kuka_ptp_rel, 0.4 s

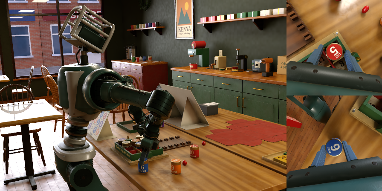R joints 84 74 -122 138 -101 60 -74, 210 -224 63, -22 23 -95, 70 71 1, 45. L joints 81 15 -112 116 -136 62 72, 356 -52 68, 32 -31 -90, -70 -72 -1, 61. Torso joints 433. Base. Camera -385 -1510 621, 42 89 -18, 90 -44 -4

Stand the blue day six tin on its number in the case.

R: PTP_REL {A1 8.99, A2 0.27, A3 7.25, A4 3.67, A5 12.79, A6 8.92, A7 1.75}
R: GRIP(42.4)
L: PTP_REL {A1 7.67, A2 9.47, A3 1.80, A4 3.74, A5 10.27, A6 -2.06, A7 -6.66}
L: GRIP(65.6)
SET_torso({t1 1.3})
